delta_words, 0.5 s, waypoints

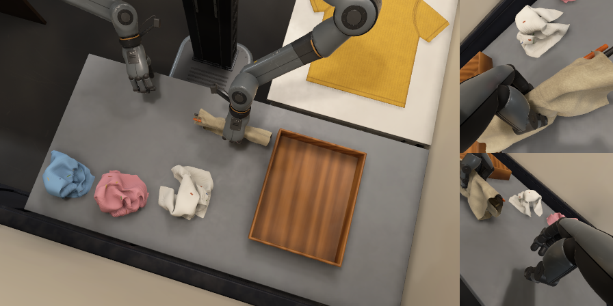R -264 1060 464, 13 98 -13, 5 -14 -99, 32, tips 17 22 124, 26 71 125, 6 71 124, -15 71 121. L 5 1113 305, 4 98 17, 22 -18 96, 9, tips 15 -22 124, 24 -48 124, 6 -47 125, -13 -49 121. Base. Camera 1165, 0 98 20, 100 0 0

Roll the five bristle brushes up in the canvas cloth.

R right 0 close 1t500500500i500501500m500500500r500500500 L right 6 down 14 away 18 tipaway 2 close 9t503481496i499509496m500504498r500501499 B500500500
